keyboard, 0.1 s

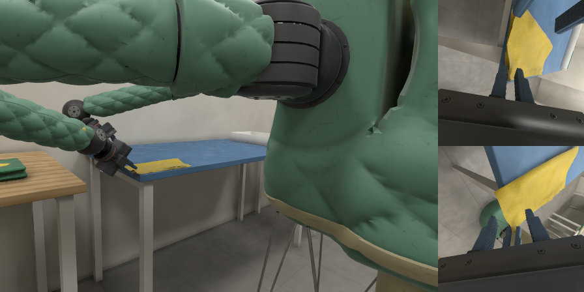R -374 186 914, 62 77 16, 58 -59 56, 49. L -306 221 864, 32 58 74, 44 -79 43, 14. Base. Camera 1040, 1 14 99, 100 -4 0

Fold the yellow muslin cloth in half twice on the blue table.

L> a1 f1 s1 x5
